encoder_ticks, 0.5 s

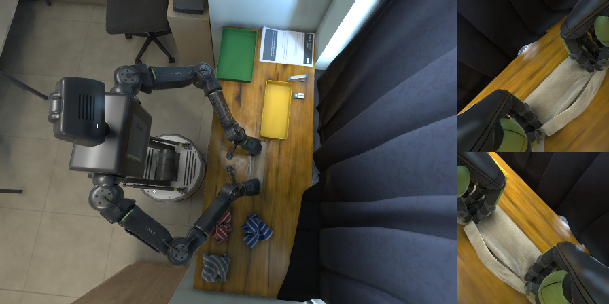R joints 75 36 -98 91 -135 46 -122, 570 -115 766, 2 5 -100, 96 28 3, 0, tips 15 44 122, 20 56 125, 4 53 124, -13 49 121, -28 51 110. L joints 64 26 -81 88 35 -60 57, 567 43 768, 4 -4 -100, -97 25 -5, 0, tips 16 -42 123, 22 -56 126, 4 -53 124, -13 -49 122, -27 -50 109. Torso joints 355. Base. Camera 467 -190 1922, -2 20 -98, 100 8 0
2905,2462,938,3079,516,2573,660,0,15,44,122,20,56,125,4,53,124,-13,49,121,-28,51,110,2771,2339,1128,3053,2443,1362,2698,0,16,-42,123,22,-56,126,4,-53,124,-13,-49,122,-27,-50,109,355,0,0,2048

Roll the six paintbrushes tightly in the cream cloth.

2905,2462,937,3078,517,2573,659,0,17,58,116,20,43,121,4,49,122,-13,49,121,-28,51,110,2771,2339,1128,3053,2443,1362,2698,0,18,-59,116,20,-43,121,5,-50,123,-13,-50,122,-27,-50,109,355,0,0,2048
